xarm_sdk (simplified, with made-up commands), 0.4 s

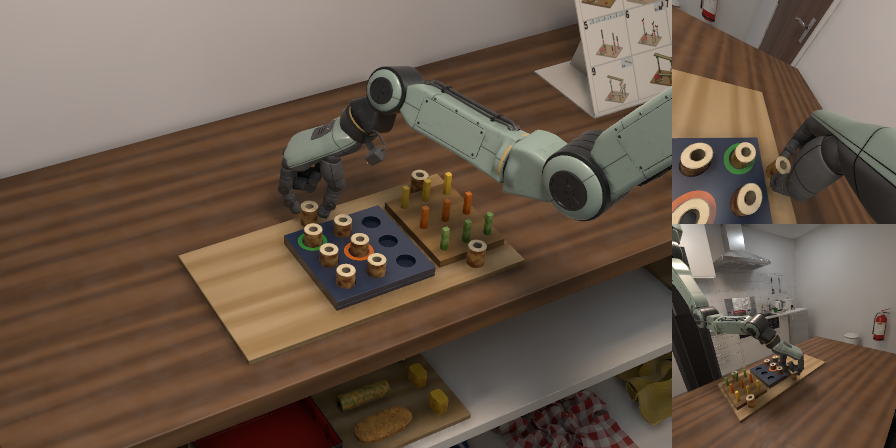R 696 262 49, 0 0 -100, 66 75 0, 11, tips 20 36 149, 20 81 150, 8 52 89, -13 48 79. Camera -551 975 1174, 66 -41 -63, -50 -87 3
arm.set_servo_cartesian([696.4, 262.0, 48.6, -179.9, 0.0, 138.7])
arm.set_gripper_position(85)
arm.move_thumb(19.5, 35.7, 149.2)
arm.move_index(20.1, 80.6, 150.2)
arm.move_middle(7.9, 51.9, 89.0)
arm.move_ring(-13.3, 48.5, 79.3)

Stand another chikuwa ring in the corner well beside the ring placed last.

arm.set_servo_cartesian([670.9, 229.6, 95.2, -180.0, 0.0, 138.7])
arm.set_gripper_position(0)
arm.move_thumb(20.5, 40.4, 148.1)
arm.move_index(21.1, 76.3, 149.3)
arm.move_middle(7.9, 51.9, 85.5)
arm.move_ring(-13.3, 48.5, 75.8)
